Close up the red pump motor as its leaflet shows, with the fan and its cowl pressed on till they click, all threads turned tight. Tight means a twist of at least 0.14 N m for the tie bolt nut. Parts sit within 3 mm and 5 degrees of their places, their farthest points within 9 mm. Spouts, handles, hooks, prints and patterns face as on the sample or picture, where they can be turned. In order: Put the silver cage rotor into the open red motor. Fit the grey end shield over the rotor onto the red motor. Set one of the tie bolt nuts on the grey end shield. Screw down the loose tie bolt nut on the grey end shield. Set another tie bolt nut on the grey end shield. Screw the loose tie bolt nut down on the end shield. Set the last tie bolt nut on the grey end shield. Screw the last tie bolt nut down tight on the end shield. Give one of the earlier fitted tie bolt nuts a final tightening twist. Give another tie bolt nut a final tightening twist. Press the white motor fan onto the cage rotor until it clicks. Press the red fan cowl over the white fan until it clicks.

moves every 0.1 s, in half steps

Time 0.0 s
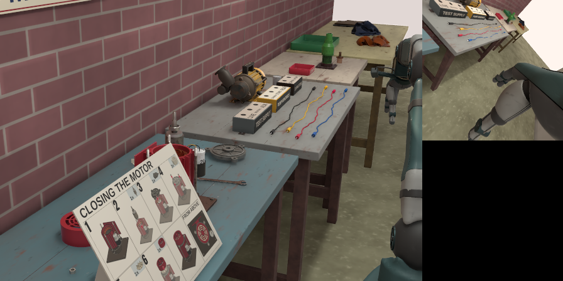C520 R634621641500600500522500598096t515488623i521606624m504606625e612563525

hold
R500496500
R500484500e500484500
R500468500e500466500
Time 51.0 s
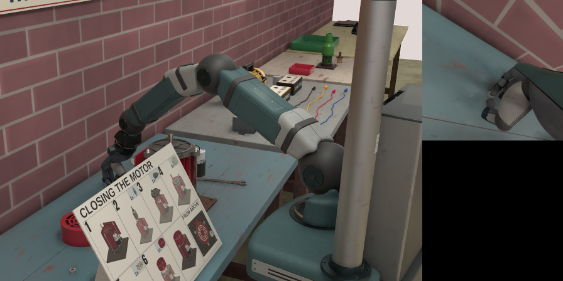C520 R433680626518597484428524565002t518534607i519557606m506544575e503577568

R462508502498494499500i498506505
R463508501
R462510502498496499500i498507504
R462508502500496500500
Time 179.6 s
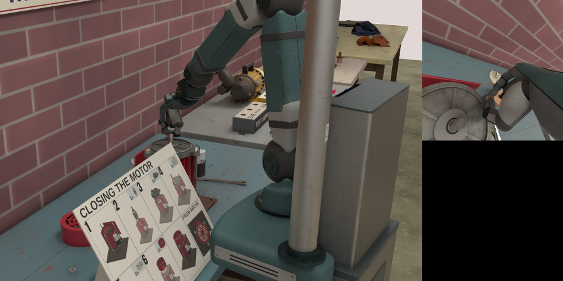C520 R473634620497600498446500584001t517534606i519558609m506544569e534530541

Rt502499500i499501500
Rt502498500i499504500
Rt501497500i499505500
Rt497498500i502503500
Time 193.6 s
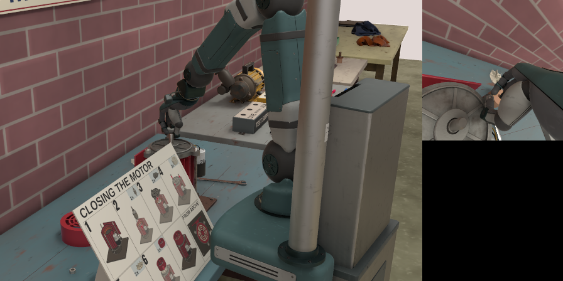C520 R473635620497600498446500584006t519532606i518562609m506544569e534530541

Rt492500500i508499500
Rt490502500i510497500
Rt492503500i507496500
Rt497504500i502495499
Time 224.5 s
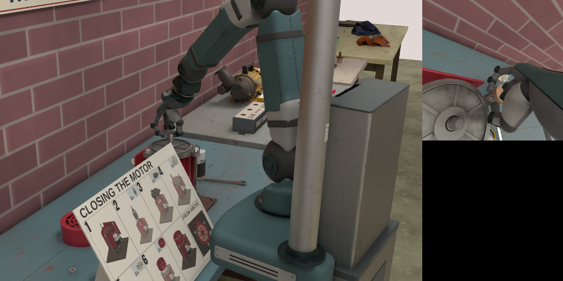C520 R473636620507599491442511580003t507534605i529560608m506544570e532531544

Rt502505500i497495499
Rt505507499i496493498
Rt506505499i496494498
Ri497496499
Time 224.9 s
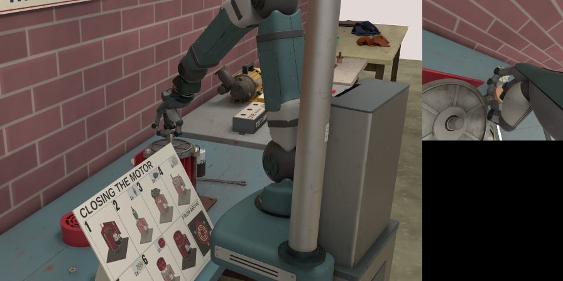C520 R473635620507599491442511580000t510537606i527556608m506544570e532531544

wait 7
Rt503505498
Rt501502498i500498498
Rt498499499i502502499
Rt497497500i502504500
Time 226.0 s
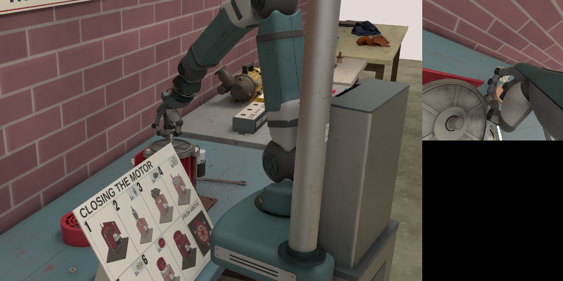C520 R473635620507599491442511580000t511536605i526557607m506544570e532531544

Rt499497500i500505500
Rt504497500i497505500
Rt508498500i494504500
Rt508498500i493503500
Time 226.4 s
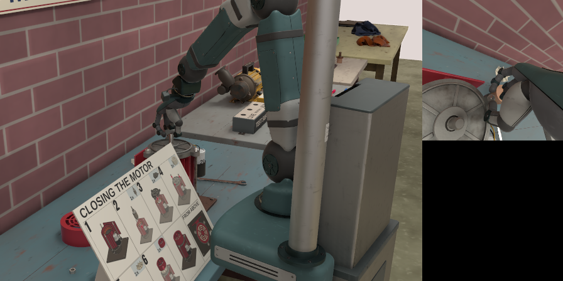C520 R473636620507599491442511580006t515533605i523563608m506544570e532531544

Rt499500500i500499500
Rt500498501i497501500m500500503
Rt502497501i497501500m500500504
Rt503496501i496502500
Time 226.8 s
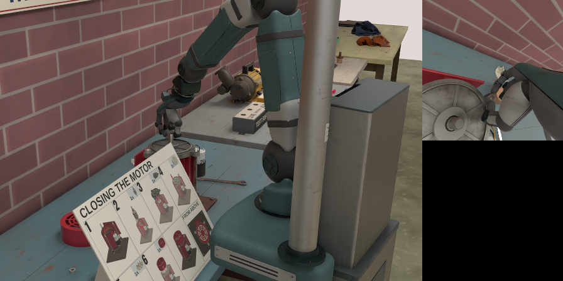C520 R473636620507599491442511580009t517530606i519564608m506544573e532531544

R500482500i498502500
R500456500
R493436485498498499500t500499500
R482428463497494500500
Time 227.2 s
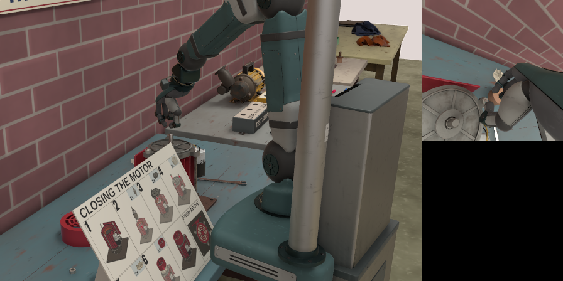C520 R472626618507599490441512580012t517528606i518566608m506544574e535530540

R469446439497490500500
R460476418496484499500
R454504409494482501500
R452520405494482501500
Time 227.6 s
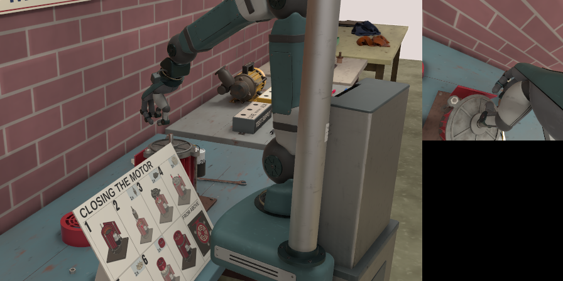C520 R464622601508599489432514572012t517528606i518566608m506544574e539529533

R453530406493482500500
R452536408493482500500
R452540408493482500500
R453544406493482500500
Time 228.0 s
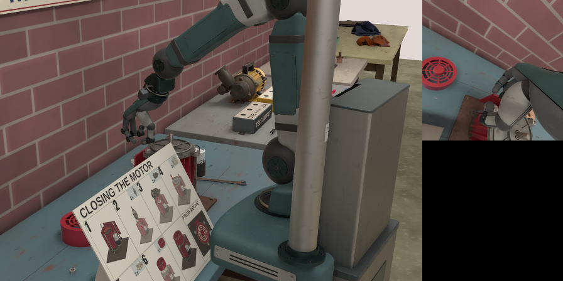C520 R455629582510598486423517562012t517528606i518566608m506544574e538529532

R452546408493482500500
R454548409493484500500
R454550409494484498500
R456550410494484498500
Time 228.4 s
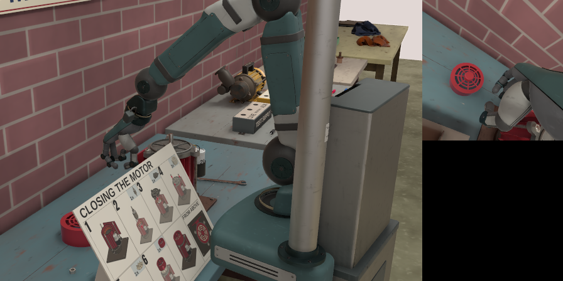C520 R446639564513598483416520551012t517528606i518566608m506544574e532529534

R456550410494484498500
R457552409494484498500
R457552409494484498500
R457554411494484498500
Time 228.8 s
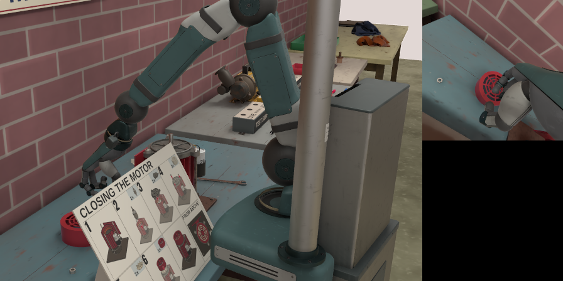C520 R437649546518597481411524540012t517528606i518566608m506544574e520532535

R457554411496486499500
R459556412497486498500
R461560416497486498500
R463564420497486498500
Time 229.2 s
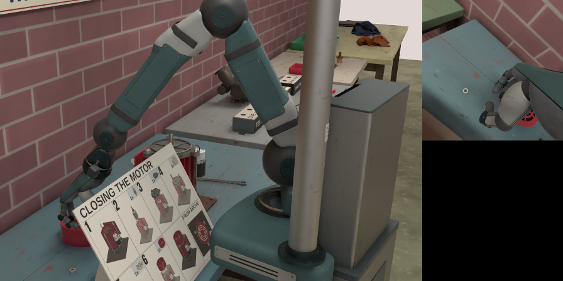C520 R429662529522596481408527529012t517528606i518566608m506544574e506537532

R470562435498490499500
R477558452497494500500
R488540472
hold
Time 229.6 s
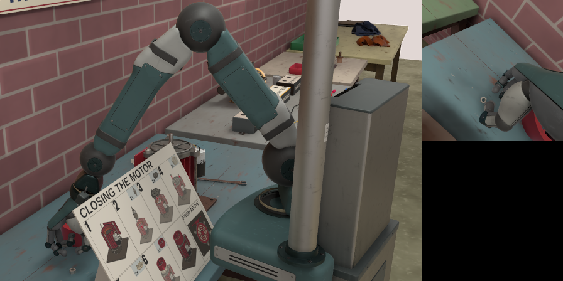C520 R425672521523595481407528525012t517528606i518566608m506544574e494544528

R501502496
hold
Rt500501500i500499500
R500518500t500502499i500498499
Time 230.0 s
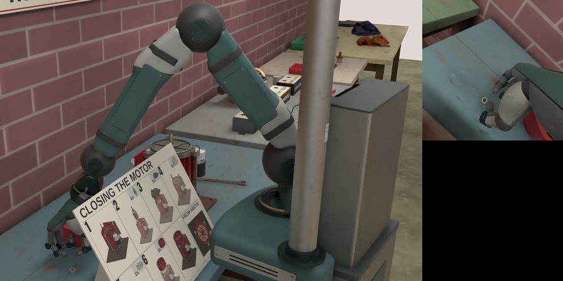C520 R425672521523595480407527525011t517528606i518566608m506544574e494544528

R500542500499500504500t500501500i500499500
R500552500t500501500i500499500
R500548500500500503500t500503499i500497499m500500498
R500530500t500500501i500499500m500500501
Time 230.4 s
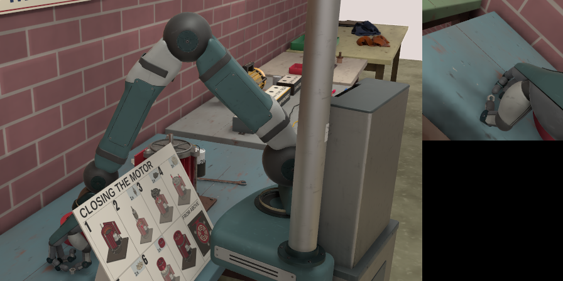C520 R424681521521596480406525525007t517531606i518562606m507544573e488549528

Rt500499501m500500501
R503508500t500503501i500497502
Rt500504500
Rt500505499i500497501
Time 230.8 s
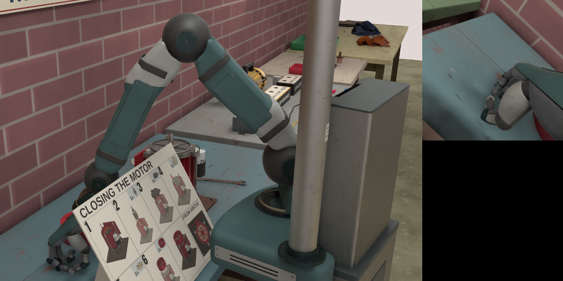C520 R424682521519596481406524525004t517533607i518560607m507544574e487549528

Rt500504500i500496501
Ri500496500
R507508497t500499500i500501500
Rt500500498i500499499m500500499
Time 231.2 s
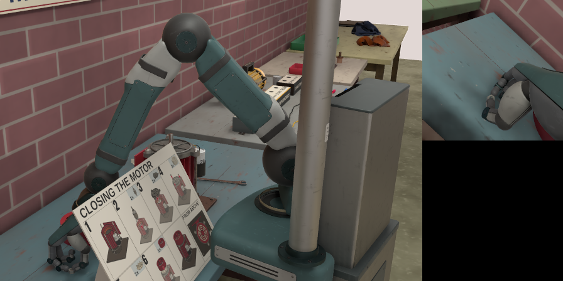C520 R424682521519596481406524525002t517534607i518559607m507544574e487549528

Rt501501498i501497499m500500497
Rt501503498i501496499
Rm500500497
Ri500496499m500500497
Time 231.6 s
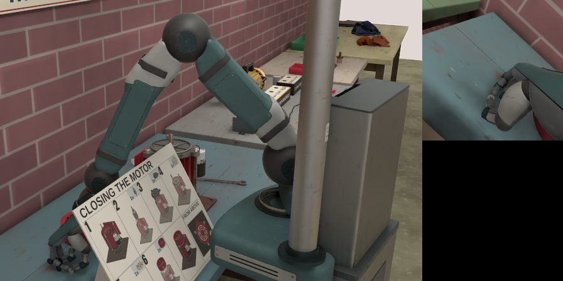C520 R424682521519596480406524525002t518534606i519558607m507544571e487549528

Rm500500497
Rm500500497
R504508498m500500497
R499508502503496500500
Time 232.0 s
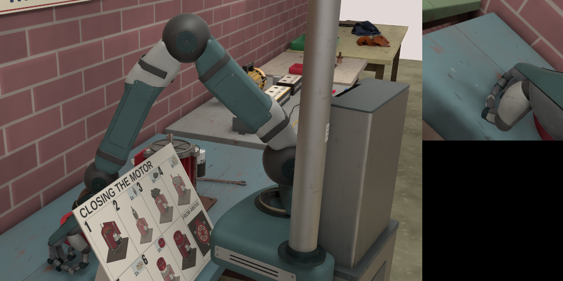C520 R424682521519596480406524525002t518534606i518558607m507544567e487549528

R493508503503492502500t500504498m500500497
R488506504503492502500
R485506504503492502500
R485506504505492503500m500501498
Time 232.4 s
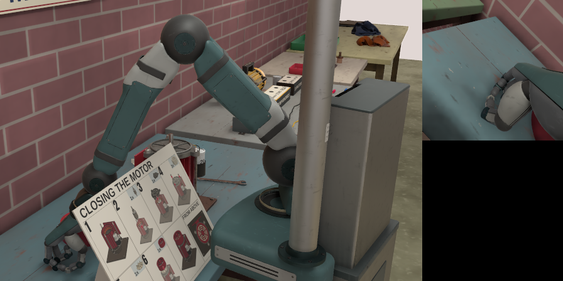C520 R421682522517597485404520519002t519534606i518558607m507544564e487550528

R487506505504492505500
R487506505504492505500
R487506505504492505500
R487506505504492505500
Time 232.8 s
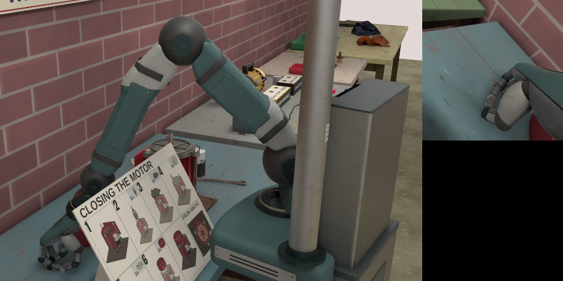C520 R418682523514598489402516515002t519534605i518558608m507545563e485551529

R485506507504492505500
R485506507505492506500
R487506505505492506500
R489506505505494506500
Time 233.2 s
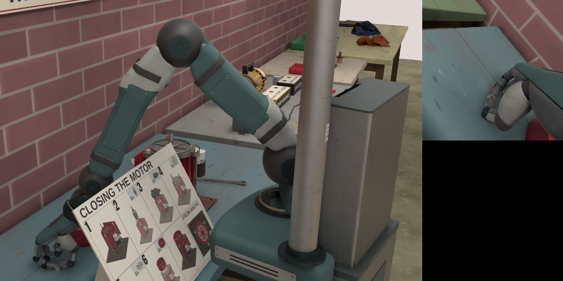C520 R415682524510599492401511510002t519534605i518559608m507545563e484552529

R489506505504494505500
R487504505505494506500
R487504505505492506500
R488504506505492506500
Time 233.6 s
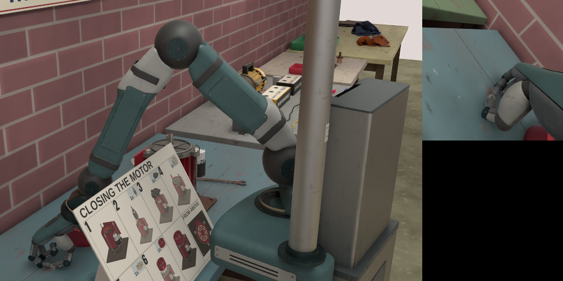C520 R412682525505600497400506505002t518534605i518559608m507545563e483553529

R488504506505494506500t499503500i501495498
R489504505505494506500
R490504503504494505500
R493504503
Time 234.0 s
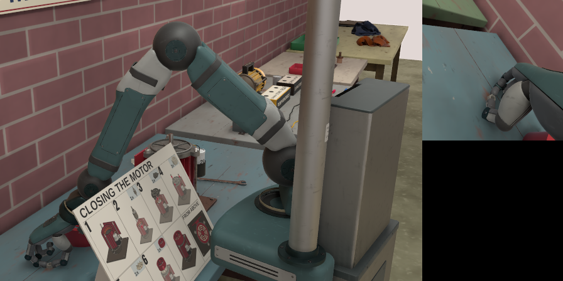C520 R410682526501600500400501501002t517534606i518558608m507545563e483554529

hold
hold
R502504501
R502498501500500500500
R503478502
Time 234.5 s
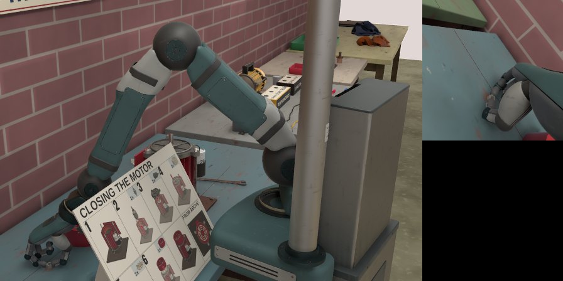C520 R410682526501600500400501501002t517534606i519558608m507545563e483553529

R505458511500502500500
R516440533500506500500i500497498
R527434556500512500500m500500501
R534434570500516500500
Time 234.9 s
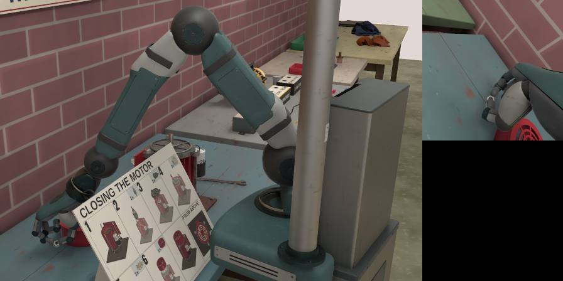C520 R413669535501600500400501507002t517533607i519557607m507545563e492546532

R538440578500518500500t501505497i501497498
R539446584500518500500
R540448586501520498500i501496498m500500499
R541450588501520498500t500505498
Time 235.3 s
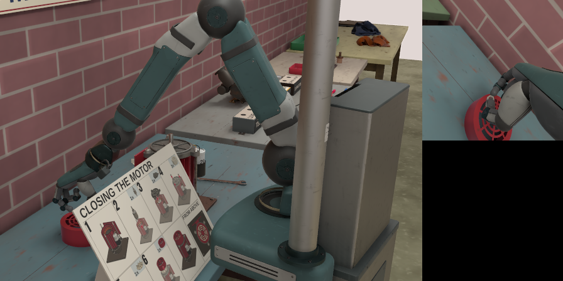C520 R422657551501600500402501521002t518534607i519557607m507545563e504538537

R541452588501522498500
R543452589500522500500
R542452590500522500500
R543454591501522498500
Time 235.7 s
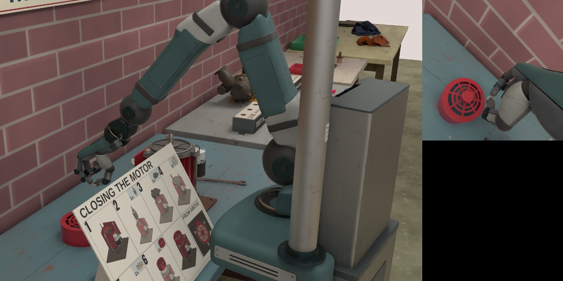C520 R431647569501600499407501537002t517534607i519557607m507545563e516533539

R543456591501522498500
R543454591501522498500
R543454591500524500500
R543456591500524500500
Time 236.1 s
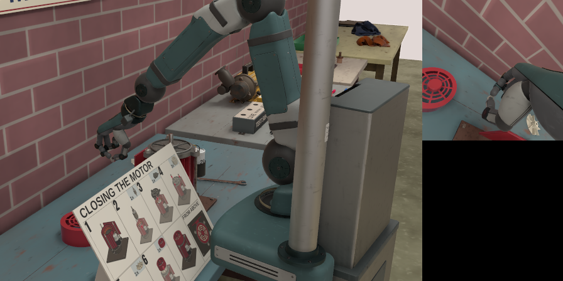C520 R439638587501600499415501553002t517534607i519557607m507545563e525531540

R545458593501522498500
R545456593501522498500
R545456593501522498500
R545460593501522498500
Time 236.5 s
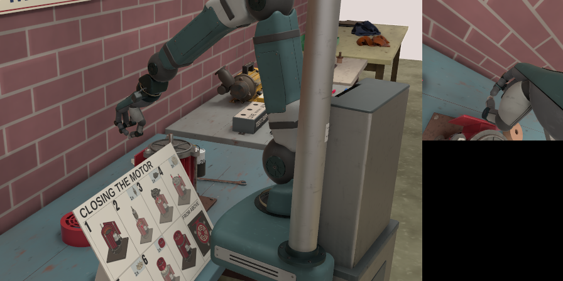C520 R448628606501600499425502566002t517534607i519557607m507545563e529530541

R544466587501520498500
R538474575502516501500
R530484558502512501500
R519494533500506500500
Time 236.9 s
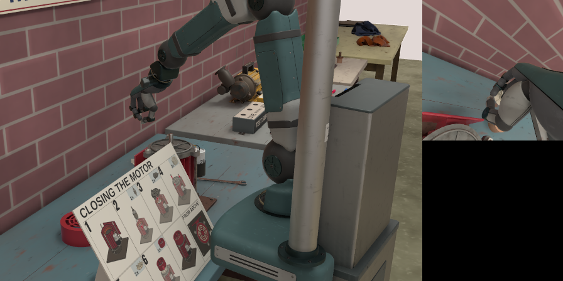C520 R455624620501600499432501574002t517534607i519557607m507545563e530531543

R506500512500502500500
hold
R502500501
Rt501506497i500497499
hold
